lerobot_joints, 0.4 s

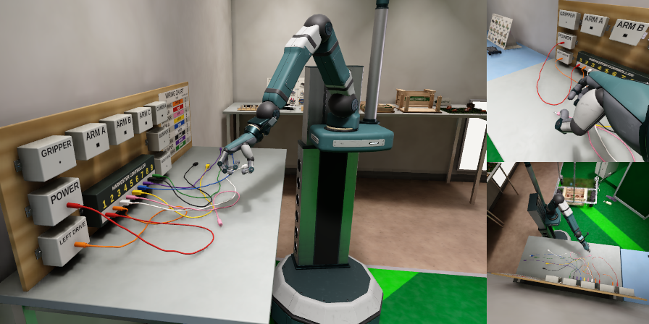R joints 50 30 113 -12 45, 476 -448 147, 53 3 -85, 9 -100 3, 15, tips 17 26 107, 17 68 108, 6 43 74. Torso joints 635. Base. Camera 1405 -470 491, -95 4 -31, 5 100 -1
{"j1.pos": 50.3, "j2.pos": 29.9, "j3.pos": 113.3, "j4.pos": -12.0, "j5.pos": 44.7, "grip.pos": 15, "thumb_x.pos": 17.2, "thumb_y.pos": 25.8, "thumb_z.pos": 106.6, "index_x.pos": 17.1, "index_y.pos": 67.9, "index_z.pos": 108.3, "middle_x.pos": 5.9, "middle_y.pos": 43.2, "middle_z.pos": 74.1, "t1.pos": 634.9, "forward.pos": 0.0, "left.pos": 0.0, "turn_left.pos": 0.0}

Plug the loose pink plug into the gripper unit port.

{"j1.pos": 54.1, "j2.pos": 42.7, "j3.pos": 108.7, "j4.pos": -20.2, "j5.pos": 44.8, "grip.pos": 16, "thumb_x.pos": 17.1, "thumb_y.pos": 25.8, "thumb_z.pos": 106.6, "index_x.pos": 17.1, "index_y.pos": 67.8, "index_z.pos": 108.2, "middle_x.pos": 5.8, "middle_y.pos": 43.3, "middle_z.pos": 74.0, "t1.pos": 634.9, "forward.pos": 0.2, "left.pos": 0.0, "turn_left.pos": 0.0}
